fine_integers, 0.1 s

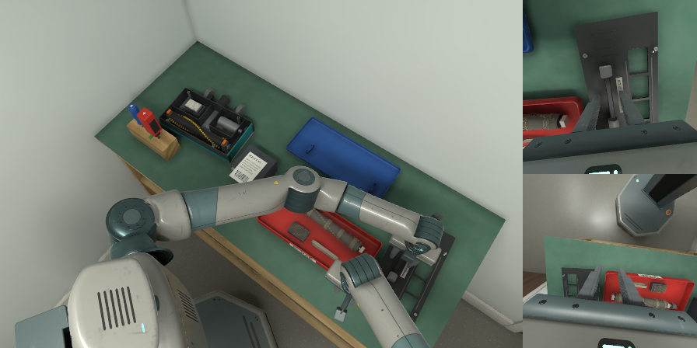R 504 -42 183, 0 0 -100, -50 86 0, 40. L 739 12 24, 0 0 -100, 58 -81 0, 45. Base. Camera 299 -163 1297, 10 44 -89, 93 -35 -7
50371,-4247,18336,-8163,30291,10,3989,73935,1208,2416,-29875,-9650,19,4510,0,0,0

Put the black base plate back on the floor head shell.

50375,-4238,18333,-8162,30297,-11,3989,73937,1209,2396,-29881,-9651,15,509,1,-1,-2
